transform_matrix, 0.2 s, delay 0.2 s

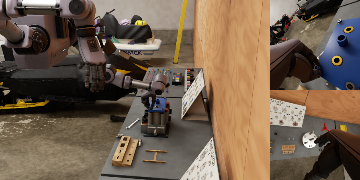R 377 -456 1452, -40 23 -89, 71 -54 -46, 96, tips 15 -12 123, 26 105 124, 5 106 125, -16 106 122, -40 102 103. L 484 393 991, 1 0 -100, 80 -60 1, 11, tips 15 -33 125, 21 -58 125, 5 -59 125, -11 -40 66, -27 -38 59. Base. Camera 692 -1421 1753, -16 93 -33, 99 16 -2
right matrix: 0.584 0.708 -0.397 0.377 0.811 -0.538 0.232 -0.456 -0.049 -0.457 -0.888 1.452; gripper: 0.096; thumb: 0.015 -0.012 0.123; index: 0.026 0.105 0.124; middle: 0.005 0.106 0.125; ring: -0.016 0.106 0.122; little: -0.040 0.102 0.103
left matrix: 0.599 0.801 0.013 0.484 0.801 -0.599 0.000 0.393 0.008 0.010 -1.000 0.991; gripper: 0.011; thumb: 0.015 -0.033 0.125; index: 0.021 -0.058 0.125; middle: 0.005 -0.059 0.125; ring: -0.011 -0.040 0.066; little: -0.027 -0.038 0.059
base: 0.000 0.000 0.000

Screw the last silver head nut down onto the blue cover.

right matrix: 0.584 0.708 -0.398 0.377 0.811 -0.538 0.232 -0.456 -0.050 -0.457 -0.888 1.452
left matrix: 0.635 0.773 0.000 0.483 0.773 -0.635 0.001 0.393 0.001 -0.001 -1.000 0.993; gripper: 0.007; index: 0.021 -0.059 0.125; middle: 0.005 -0.051 0.125
